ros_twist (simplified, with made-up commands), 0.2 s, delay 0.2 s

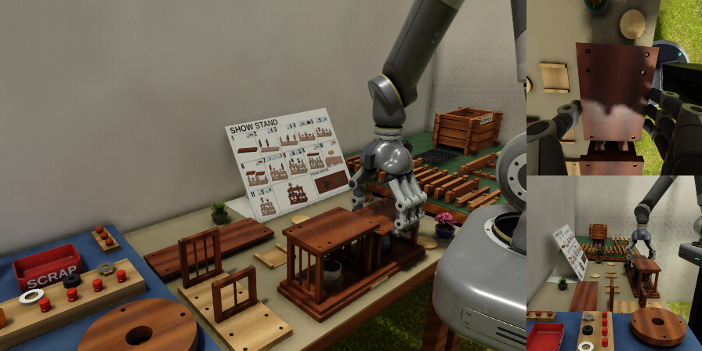R 361 -158 125, -1 4 -100, -97 22 2, 104, tips 0 -64 176, 30 63 178, 0 63 178, -30 63 178. Base. Camera 61 625 524, 60 -72 -35, -78 -63 -3

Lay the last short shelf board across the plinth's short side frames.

twist: {linear: {x: -0.001, y: 0.001, z: -0.004}, angular: {x: 0.00, y: 0.00, z: 0.00}}
gripper: {position: 0.152}
thumb: {thumb_x: 0.000, thumb_y: -0.115, thumb_z: -0.017}
index: {index_x: 0.000, index_y: 0.159, index_z: -0.065}
middle: {middle_x: 0.000, middle_y: 0.091, middle_z: -0.011}
ring: {ring_x: 0.000, ring_y: 0.166, ring_z: -0.061}
cmd_vel: {linear: {x: 0.000, y: 0.000}, angular: {z: 0.00}}
